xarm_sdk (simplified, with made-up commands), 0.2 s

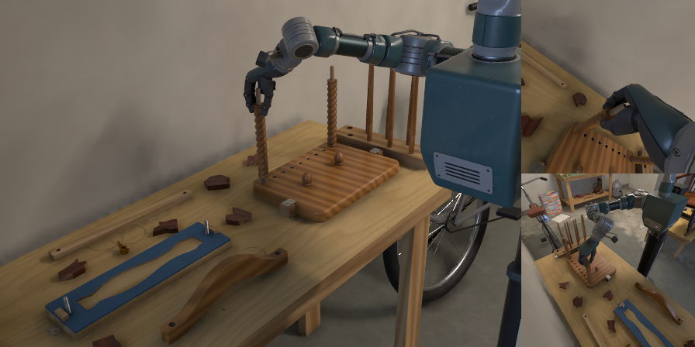R 614 -11 1040, 7 -1 -100, 100 1 7, 19, tips 14 36 125, 22 70 127, 2 69 127, -10 40 66, -21 39 60. Base. Camera -337 947 1558, 63 -63 -46, -72 -69 -5
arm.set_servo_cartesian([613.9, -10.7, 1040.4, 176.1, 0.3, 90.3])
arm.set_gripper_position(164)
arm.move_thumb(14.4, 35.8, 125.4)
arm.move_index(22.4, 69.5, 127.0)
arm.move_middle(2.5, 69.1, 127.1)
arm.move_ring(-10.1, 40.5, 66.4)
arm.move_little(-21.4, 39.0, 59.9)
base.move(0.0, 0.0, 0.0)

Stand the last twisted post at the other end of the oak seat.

arm.set_servo_cartesian([614.2, -10.6, 1034.8, 176.0, 0.3, 90.3])
arm.set_gripper_position(31)
arm.move_thumb(14.6, 49.7, 121.2)
arm.move_index(21.6, 63.5, 125.8)
arm.move_middle(3.5, 61.2, 124.7)
arm.move_ring(-10.1, 40.8, 66.3)
arm.move_little(-21.1, 38.7, 60.2)
